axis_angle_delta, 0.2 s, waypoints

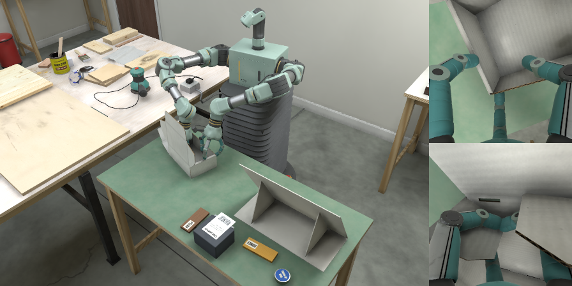R 583 -150 4, 30 -6 -95, -46 86 -20, 4, tips 0 -6 128, 2 4 127, -13 -13 132. L 584 26 80, 32 -10 -94, -31 -95 -1, 67, tips 0 42 144, 37 -21 147, -34 -22 144. Base. Camera 1721 838 1236, -65 -44 -62, -53 85 -4

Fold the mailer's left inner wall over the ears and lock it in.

right position: -0.1 -0.1 -0.4; rotation: -0.56 0.61 0.55 0.5; gripper: 1.2; thumb: 0.0 1.1 -0.8; index: -1.3 -1.1 -1.4; middle: 3.5 0.0 -2.8
left position: 0.1 0.0 -0.2; rotation: -0.12 0.98 -0.13 0.8; gripper: 5.2; thumb: 0.0 0.1 0.0; index: 0.0 -0.2 -0.2; middle: 0.8 0.3 -0.2
base: 0.0 0.0 0.0
